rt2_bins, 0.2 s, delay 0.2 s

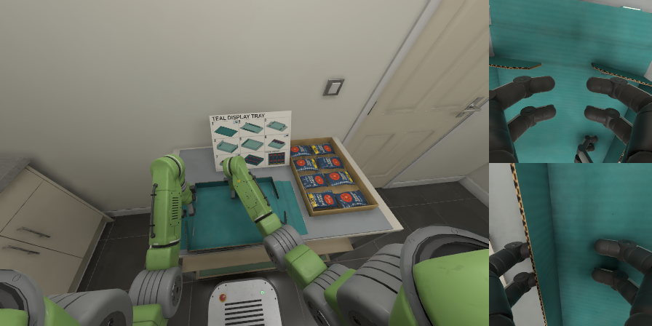R 558 -7 17, 25 0 -97, -97 -1 -25, 48, tips 18 -32 132, 18 32 130, -18 32 131, -18 -32 131. L 433 190 102, 0 -1 -100, 99 12 0, 31, tips 18 23 131, 18 -24 131, -18 -24 131, -18 24 130. Base. Camera 107 -8 737, 65 -6 -76, -9 -100 0

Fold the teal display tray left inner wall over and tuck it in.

0 128 128 128 128 128 128 157 129 128 129 128 129 128 128 128 128 128 128 128 134 142 126 124 130 183 191 128 128 128 128 128 128 128 128 128 128 128 128 128 128 128
